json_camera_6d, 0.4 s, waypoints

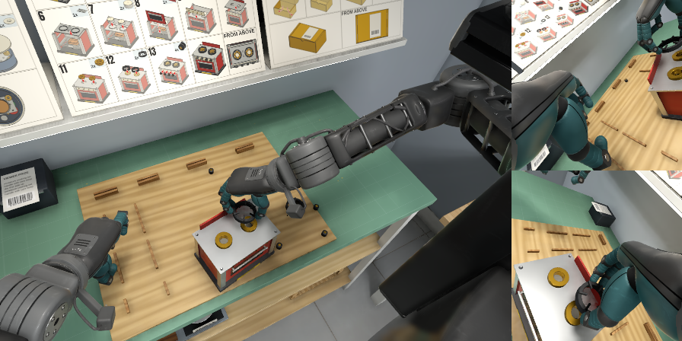R -29 84 716, -11 60 79, -95 -30 10, 46, tips 15 10 125, 24 71 125, 6 72 126, -10 41 61. L -248 146 605, -5 38 92, -13 91 -39, 32, tips 15 -14 108, 15 -79 109, 6 -43 74, -10 -40 66. Base. Camera 798, 9 -61 -79
{"right": {"position": [-0.029, 0.084, 0.716], "rotation": [-0.299, 0.737, -0.606, -0.948, -0.302, 0.101], "gripper": 0.046, "thumb": [0.015, 0.010, 0.125], "index": [0.024, 0.071, 0.125], "middle": [0.006, 0.072, 0.126], "ring": [-0.010, 0.041, 0.061]}, "left": {"position": [-0.248, 0.146, 0.605], "rotation": [0.990, 0.143, -0.004, -0.133, 0.912, -0.387], "gripper": 0.032, "thumb": [0.015, -0.014, 0.108], "index": [0.015, -0.079, 0.109], "middle": [0.006, -0.043, 0.074], "ring": [-0.010, -0.040, 0.066]}, "base": [0.000, 0.000, 0.000]}

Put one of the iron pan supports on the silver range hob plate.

{"right": {"position": [-0.068, 0.131, 0.697], "rotation": [-0.121, 0.778, -0.617, -0.987, -0.163, -0.013], "gripper": 0.032, "thumb": [0.015, 0.016, 0.124], "index": [0.024, 0.069, 0.125], "middle": [0.006, 0.069, 0.125], "ring": [-0.010, 0.041, 0.061]}, "left": {"position": [-0.249, 0.146, 0.605], "rotation": [0.990, 0.142, -0.005, -0.133, 0.913, -0.387], "gripper": 0.033, "thumb": [0.015, -0.014, 0.109], "index": [0.015, -0.080, 0.109], "middle": [0.006, -0.044, 0.074], "ring": [-0.010, -0.040, 0.066]}, "base": [0.000, 0.000, 0.000]}
